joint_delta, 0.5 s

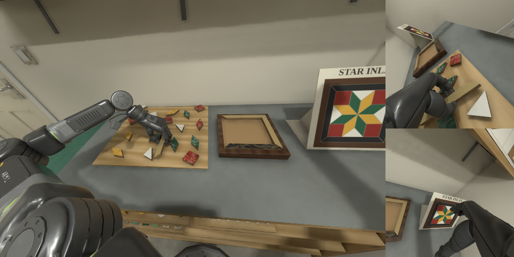R joints 133 18 -82 56 -96 95 -142, 600 -116 1228, 0 0 -100, 100 0 0, 96, tips 15 -12 123, 21 106 124, 4 106 125, -13 107 122, -28 104 102. L joints 118 102 -105 112 116 -72 -53, 348 419 878, 0 0 -100, -51 86 1, 16, tips 15 -32 124, 24 -63 125, 6 -63 125, -9 -40 61, -21 -39 55. Torso joints 196. Base. Head 36 35. Camera 136 54 1288, 57 48 -66, 58 -81 -8

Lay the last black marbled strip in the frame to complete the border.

L496361537500491544637485t502481493i499509497m499510496r500499496l500500497 B500500500
